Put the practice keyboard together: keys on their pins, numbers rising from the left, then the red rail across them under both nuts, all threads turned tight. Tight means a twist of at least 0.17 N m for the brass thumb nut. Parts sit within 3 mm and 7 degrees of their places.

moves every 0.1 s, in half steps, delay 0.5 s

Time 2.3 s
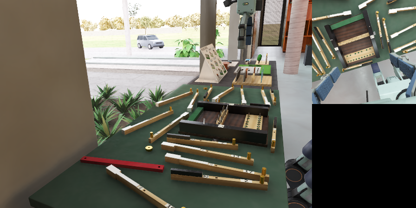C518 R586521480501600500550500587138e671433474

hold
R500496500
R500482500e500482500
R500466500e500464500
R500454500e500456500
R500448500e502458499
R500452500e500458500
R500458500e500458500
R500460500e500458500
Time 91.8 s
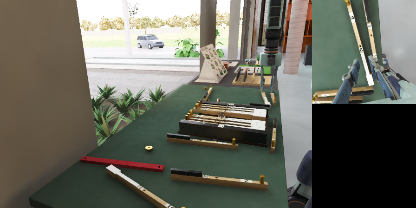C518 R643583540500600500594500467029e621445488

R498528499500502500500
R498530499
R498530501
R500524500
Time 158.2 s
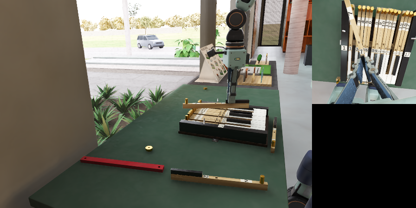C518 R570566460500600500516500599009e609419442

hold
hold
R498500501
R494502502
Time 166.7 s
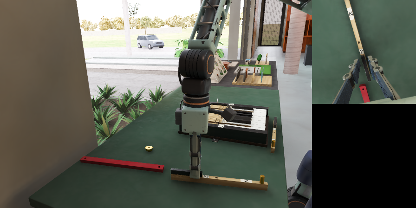C518 R521590385500600500474500403026e562458434

hold
hold
hold
hold
hold
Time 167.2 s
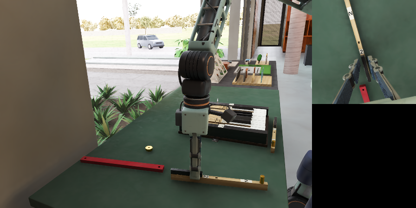C518 R521590385500600500474500403019e562459434

hold
R504486505500508500500
R508468512500518500500
R517440522500534500500
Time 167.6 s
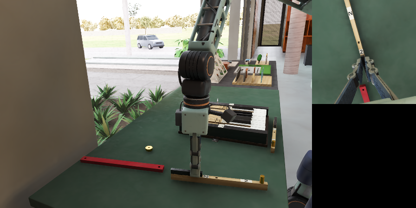C518 R521590385500600500474500403009e562459434

R526418534499552498500
R534414546499568498500
R538424554499580498500
R541448557499586498500
R541474557499586496500
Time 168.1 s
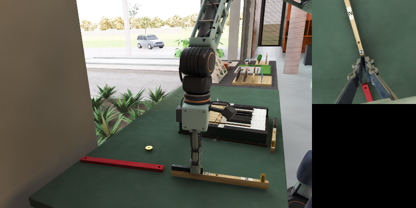C518 R522587386500600500468500405009e564455435

R541492557499586496500
R541498557501586498500
R541500557502586499500
R541500557500586500500
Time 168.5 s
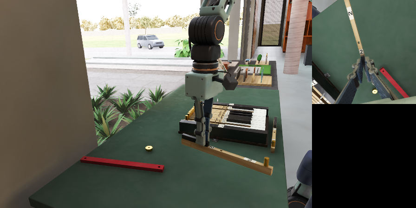C518 R530568397499600499421499438009e581435438

R541500557499586498500
R542500559499586498500
R541500557499584498500
R541500555500584500500
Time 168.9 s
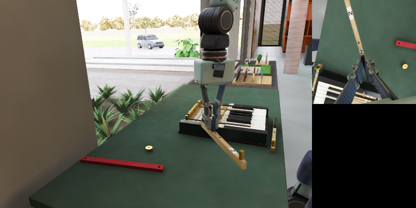C518 R538566408500600500400500492009e588429437

R541500557500586500500
R541500557500586500500
R541498557500586500500
R541500557499584498500
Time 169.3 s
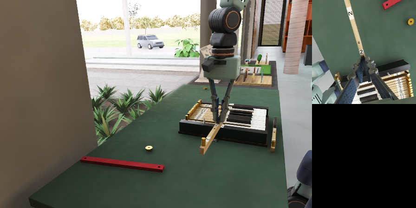C518 R549566422500600500421500562009e597423435

R538500554499578498500
R535502548500570500500
R527512536500554500500
R517524524502538499500
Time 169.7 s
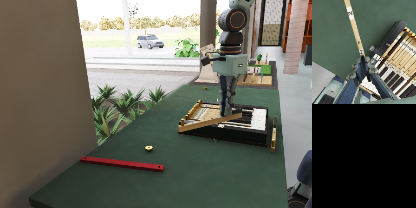C518 R557566433499600500467500595009e602420435

R508530514502520499500
R504526505500508500500
R502514501500502500500
hold
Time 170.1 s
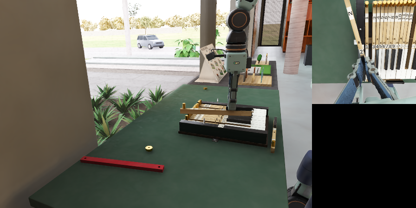C518 R566567445500600500532501595009e605419436

hold
hold
R497502503
R493504504
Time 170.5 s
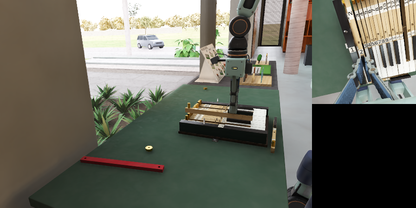C518 R568572448500600500545500589009e601421438

R491504507500498500500
R493506506
R497508503
R498508501
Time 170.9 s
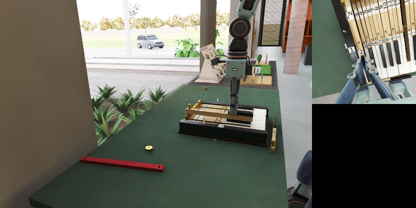C518 R568572448500600500545500589009e600421438

R499508498
R502508499501500502500
R502510499
R502510499501500502500
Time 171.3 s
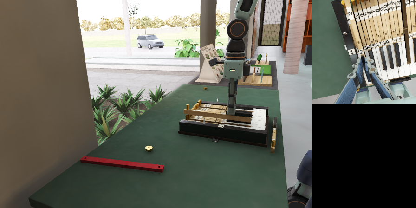C518 R566573449500600500544500590009e599422439

R500510500
R500508500501500502500
R500508500
R500510500
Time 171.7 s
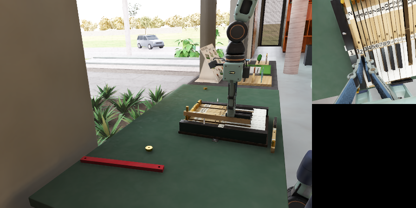C518 R566576449500600500544500590009e597424439

R500510500
R500508500
R499508498
R498508499
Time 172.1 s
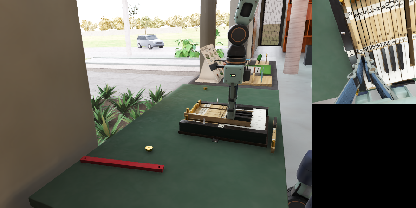C518 R566578449499600500544500590009e596425440

R498508501
R500508500499500498500
R500508500
R500508500
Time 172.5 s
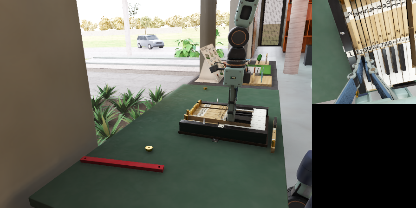C518 R567580449499600500544500590009e594426440

R500508500
R500506500499500498500
hold
hold
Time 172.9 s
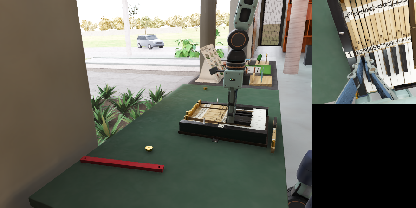C518 R566582449499600500544500590009e592427441

R500500500500500500510
R500500500500500500506
hold
hold
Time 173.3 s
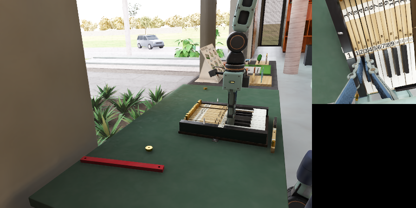C518 R566583449500600500544500590009e590429441

R500498500
R500488500
R500474500
R500454500
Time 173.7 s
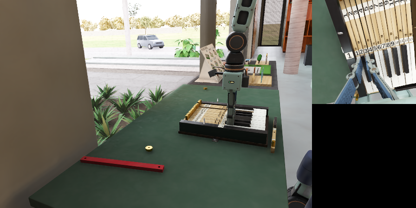C518 R566583449500600500544500590015e590429441

R502442499
R502450499
R500466500
R498484501
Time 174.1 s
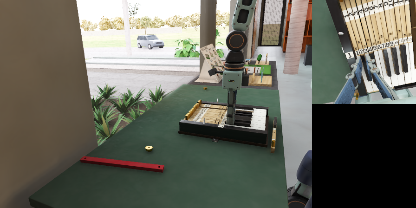C518 R566580449500600500544500590015e593427440

R500496500
hold
hold
B499502500
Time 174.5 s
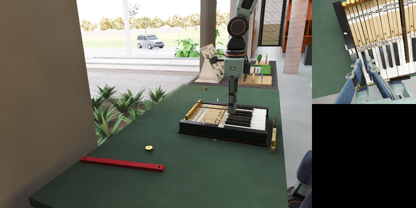C518 R566571449500600500544500590015e601421437

B497506500
B493513500
B489520500
B486525500
B484529500
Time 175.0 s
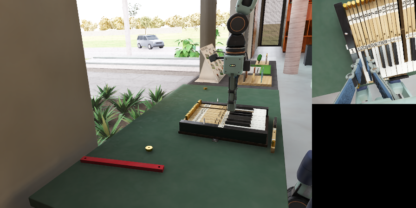C518 R566569449500600500544500590015e603420437

B483532500
B482533500
B482533500
B482532500
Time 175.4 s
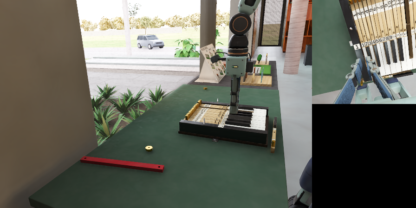C518 R567569442500600500544500590015e603420431

B484528500
B487524500
B490518500
R499500502 B493512500
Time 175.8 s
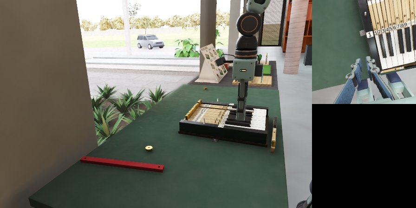C518 R567569426500600500544500590015e603420415

B497506500
hold
hold
hold
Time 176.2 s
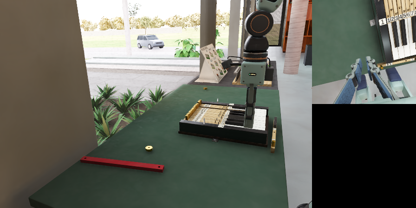C518 R568569411500600500544499590015e604420399

hold
hold
R505500511500492500500
R512500526500482500514
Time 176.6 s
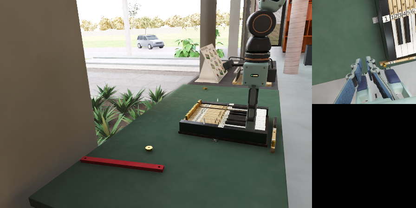C518 R567569410500600500544500590015e604420397

R522500548500466500500
R532500570500450500500
R548500588500432500500
R561500599502420499500
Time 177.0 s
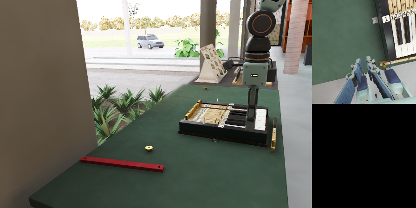C518 R568569410500600500544500590015e604420397

R573500598502416499500
R584502590502416499500
R594506581501416498500
R601514569501418498500
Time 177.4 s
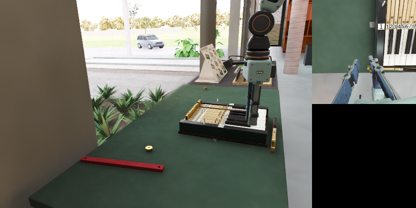C518 R573569422500600500514500599029e608420404

R593532557502426499500
R581548544502440499500
R556542530502460499500
R534530517501476498500
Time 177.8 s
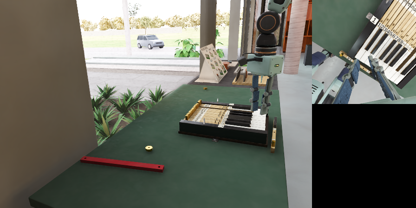C518 R593570444500600500446500584029e624421420

R514514506501488498500
R505504503
hold
hold
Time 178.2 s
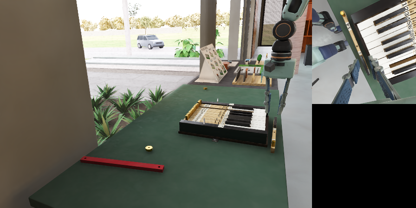C518 R609577453499600499416500554029e633425429

R498506499500502500491
R498512499
R499522498
R499530498500502500500
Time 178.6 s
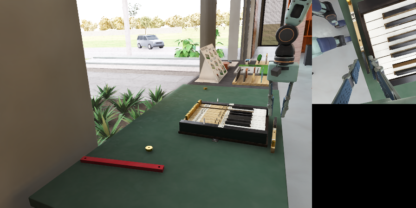C518 R612580455500600500412500547029e635428434

R499532498
R500532500
R500524500
R500514500
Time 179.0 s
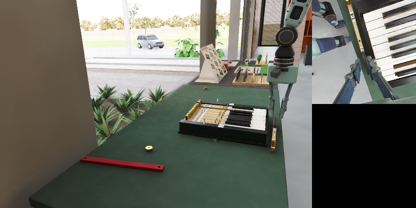C518 R612583454500600500412500548020e632429435

R500508500
hold
hold
R500498500500500500480
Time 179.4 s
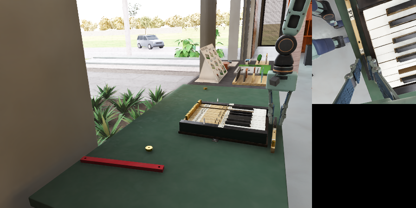C518 R612589454500600499413500548020e627434440

hold
hold
hold
hold
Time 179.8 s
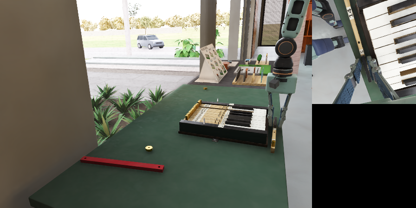C518 R612590454500600500413500549020e626435440

hold
hold
hold
R500486500
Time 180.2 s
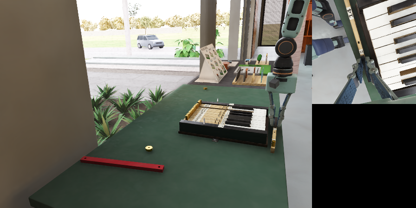C518 R612590454500600500413500549009e626434440

R500470500
R500444500
R498422501500502500500
R495416505500510500500
R489422512498520501500
R476446524498536501500
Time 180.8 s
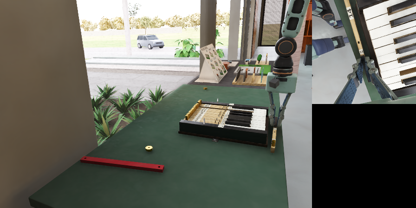C518 R612589454500600500413500549009e627434439

R466470535498552501500
R457488546499568502500
R450498552501580502500
R447500555500584500500
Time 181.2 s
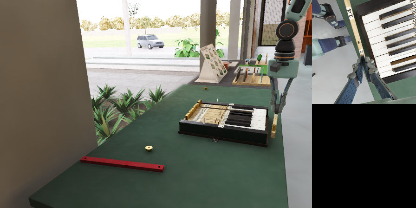C518 R611574455500600501414500551009e637424428

R447500555500582500500
R449500554501582502500
R450500552501580502500
R456500544501570502500
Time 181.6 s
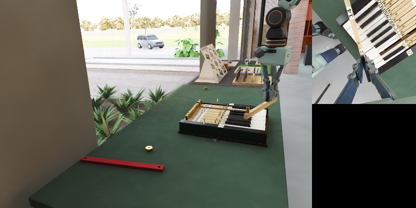C518 R604566462500600500439500580009e636422425

R466502535502554501500
R478512525502538501500
R487524514500522500500
R493528506
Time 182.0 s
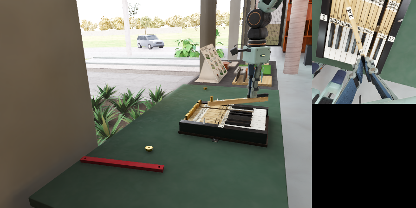C518 R593566474500600499499501600009e626427431

R498524501
R502514499
hold
hold
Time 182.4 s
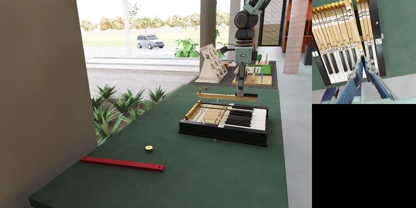C518 R585568482500600500542500591009e617432435

hold
hold
R496502501500502500500
R492504502
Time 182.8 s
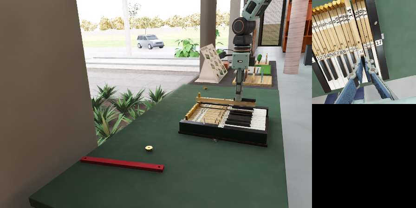C518 R585572483500600500544500590009e616434436

R490506503
R494508502
R498508501
R500510500
R500510500
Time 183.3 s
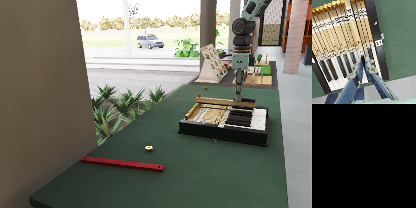C518 R584572483500600500545500590009e616434437

R502510499501500502500
R502508499
R500508500501500502500
R500510500501500502500
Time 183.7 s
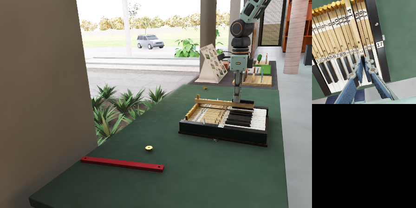C518 R583575483500600500545500589009e615436438

R500510500
R500510500
R500510500
R500508500
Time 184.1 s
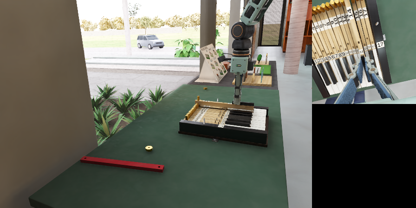C518 R583577483499600500545500589009e615437439

R500508500
R500508500502502499500
R500508500
R500508500500500500500
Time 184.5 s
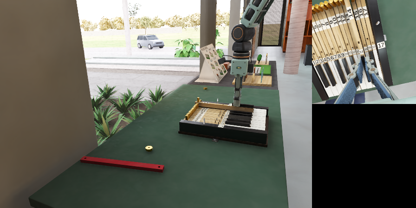C518 R583579483499600500545500589009e614438440

R500508500
R500508500498500499500
R498508501499500498500
R498508501
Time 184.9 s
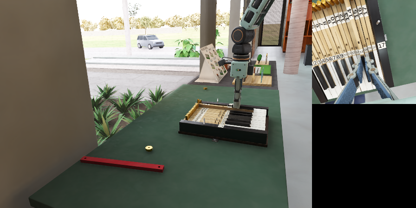C518 R583581483499600501545500589009e614439440

R500504500
hold
hold
R500500500500500500510
